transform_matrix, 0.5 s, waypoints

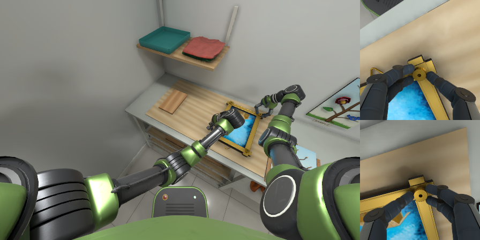R 636 -579 854, -3 -4 -100, -67 -74 5, 20, tips 0 -19 145, 12 18 146, -12 17 146. L 482 -223 855, -5 -2 -100, 88 47 -5, 21, tips 0 20 146, 12 -18 147, -12 -18 146. Base. Head 0 55. Camera 106 -4 1538, 57 0 -82, 0 -100 0
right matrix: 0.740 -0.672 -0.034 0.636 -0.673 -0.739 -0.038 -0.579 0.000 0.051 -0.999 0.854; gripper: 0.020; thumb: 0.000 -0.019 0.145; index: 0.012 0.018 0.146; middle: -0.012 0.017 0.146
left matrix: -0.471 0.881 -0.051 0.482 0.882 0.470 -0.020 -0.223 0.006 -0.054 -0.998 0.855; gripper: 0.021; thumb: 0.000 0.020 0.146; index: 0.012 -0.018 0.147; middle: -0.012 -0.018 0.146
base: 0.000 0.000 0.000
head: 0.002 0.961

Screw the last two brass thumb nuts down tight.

right matrix: 0.473 -0.880 -0.036 0.638 -0.881 -0.473 -0.021 -0.578 0.002 0.042 -0.999 0.854; gripper: 0.001; thumb: 0.000 -0.008 0.141; index: 0.012 0.010 0.143; middle: -0.012 0.007 0.143
left matrix: -0.150 0.988 -0.043 0.483 0.989 0.150 0.003 -0.223 0.010 -0.042 -0.999 0.854; gripper: 0.001; thumb: 0.000 0.006 0.140; index: 0.012 -0.007 0.143; middle: -0.012 -0.005 0.141
base: 0.000 0.000 -0.001
head: -0.001 0.949
